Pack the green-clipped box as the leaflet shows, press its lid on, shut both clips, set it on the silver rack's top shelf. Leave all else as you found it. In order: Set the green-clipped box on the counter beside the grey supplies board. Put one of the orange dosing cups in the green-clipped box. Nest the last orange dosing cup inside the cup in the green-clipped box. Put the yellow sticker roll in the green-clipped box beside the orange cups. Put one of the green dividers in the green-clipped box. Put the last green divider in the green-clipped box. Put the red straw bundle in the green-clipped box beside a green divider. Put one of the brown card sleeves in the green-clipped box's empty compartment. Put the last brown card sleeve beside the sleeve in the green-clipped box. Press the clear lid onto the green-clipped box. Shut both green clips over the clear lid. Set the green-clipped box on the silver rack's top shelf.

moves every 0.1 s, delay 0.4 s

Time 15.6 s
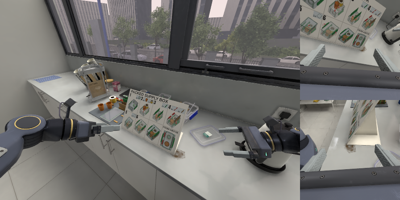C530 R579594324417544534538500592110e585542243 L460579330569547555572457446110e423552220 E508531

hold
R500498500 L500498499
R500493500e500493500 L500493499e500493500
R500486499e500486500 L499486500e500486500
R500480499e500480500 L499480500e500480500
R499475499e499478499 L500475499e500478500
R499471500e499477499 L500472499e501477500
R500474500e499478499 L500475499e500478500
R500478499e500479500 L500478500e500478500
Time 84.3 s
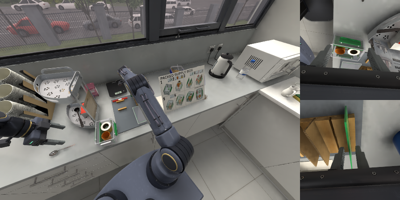C549 R473657417535593514462500592024e487578342 L389627303537591520452500588080e408540232 E465549

hold
hold
hold
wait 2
R500493499
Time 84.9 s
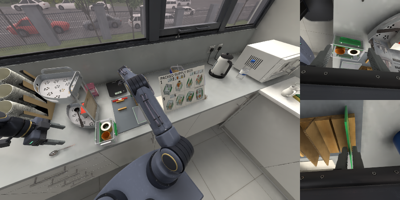C549 R473657417535593514462501592003e487578342 L389627303537591520452500588080e408540232 E465549

R500481499
R500467499
R501456498
R497456489500495500500
R491461474500488500500
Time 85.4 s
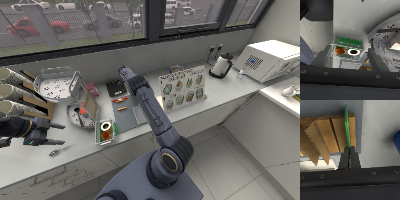C549 R473655417535593514462501592002e487578342 L389627303537591520452500588080e408540232 E465549

R485475460500481500500
R481487451500477500500
R480497447499475500500
R480501447499475500500
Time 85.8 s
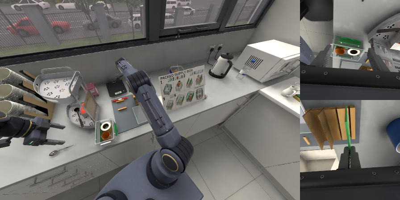C549 R472637413534593516455500589002e489566335 L389627303537591520452500588080e408540232 E465549

R480501447499475500500
R479501446499475501500
R479501446498475501500
R480501446499475500500
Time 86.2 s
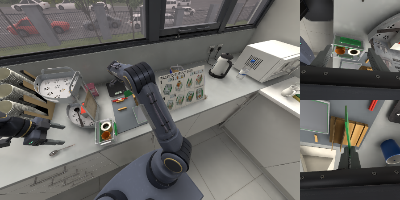C549 R464634395527593526430500572002e492553323 L389627303537591520452500588080e408541233 E465549

R479500446499475500500
R480500447499475500500e514488485
R480500447499475501500
R479501445499475501500
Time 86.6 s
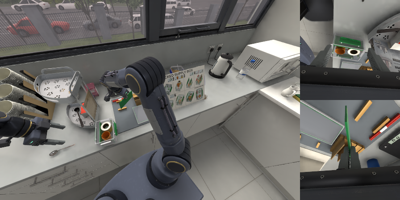C549 R455635373516593532409501542002e498543311 L389627303537591520452500588080e408541233 E465549

R479501446499476500500
R480500448499476500500
R483500454499479500500
R488500466499484501500
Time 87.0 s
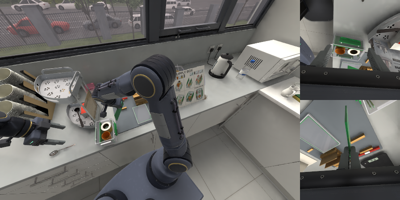C549 R447636351503594535400500507002e503538303 L389628303537591520452500588080e408541233 E465549

R493500478499490500500
R495500484499493500500
R497500489500496500500
R499499495500498501500
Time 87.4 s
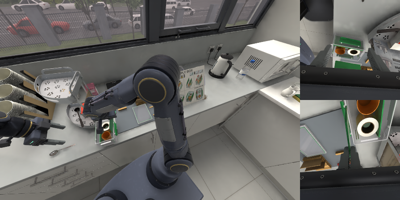C549 R439636332492594534403500476002e506535298 L389628303537591520452500588080e408541233 E465549

R501499499
hold
hold
hold
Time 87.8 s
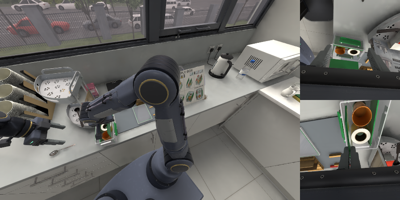C549 R436636326489594532406500467002e506535297 L389628303537591520452500588080e408541233 E465549

R501503500500500499500
R501507500500501499500
R501508500
R501507500
R501505501
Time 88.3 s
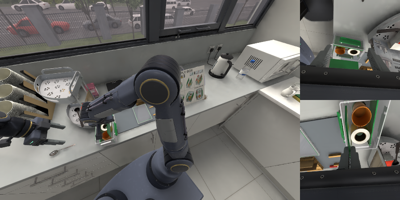C549 R437636326488594532406500467002e506535297 L389628303537591520452500588080e408541233 E465549

R500504502
R501505501501500500500
R501507499502500501500
R502507497503500501500
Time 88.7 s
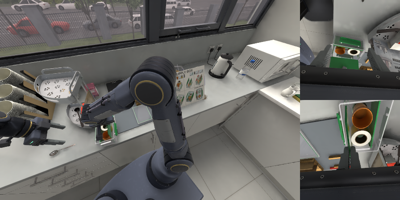C549 R436640326490594532405500468002e504536297 L389628303537591520452500588080e408541233 E465549

R502507497503500501500
R502506498
R501505499
R501504500
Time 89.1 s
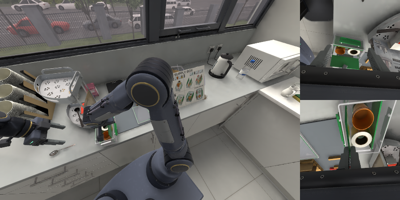C549 R436642326489594534405500468002e502536296 L389628303537591520452500588080e408541233 E465549

R501504500
hold
R501501499
hold
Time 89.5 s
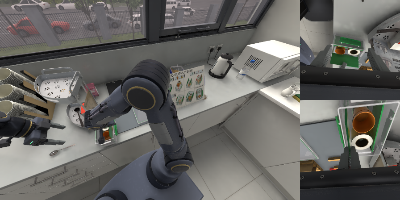C549 R436645326489593536405501468002e500537294 L389628303537591520452500588080e408541233 E465549

hold
R501507500
R501516500
R502521500
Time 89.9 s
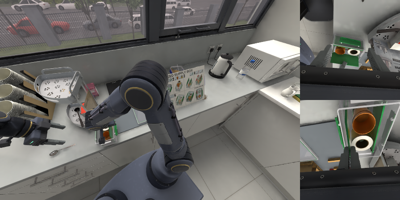C549 R436646326489593536405501468002e499537294 L389628303537591520452500588080e408541233 E465549

R502522500500500501500
R502520499
R501516499
R501508500
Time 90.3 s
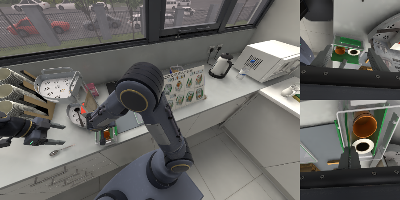C549 R436650326489593535405501468002e496538294 L389628303537591520452500588080e408541233 E465549

hold
hold
hold
R501500499500500500510
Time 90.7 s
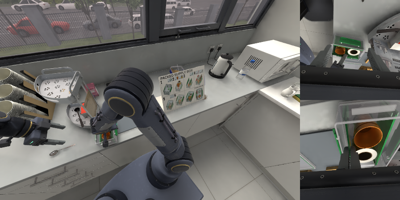C549 R436658326488593535405500468002e490541293 L389628303537591520452500588080e408541233 E465549

R500500499
hold
R500499499
R500499499
R499499499
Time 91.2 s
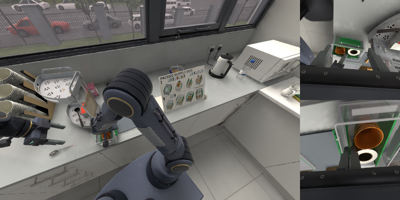C549 R436658326488593535405500468002e489541293 L389628303537591520452500588080e408541233 E465549

hold
R500497500
R501487500
R502474501500499501500
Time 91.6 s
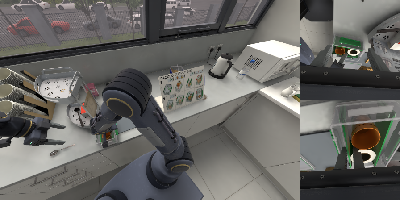C549 R436658326488593535405500468012e489541293 L389628303537591520452500588080e408541233 E465549

R503464510500494501500
R504463521500488501500
R505476537501479501500
R507492547501472502500
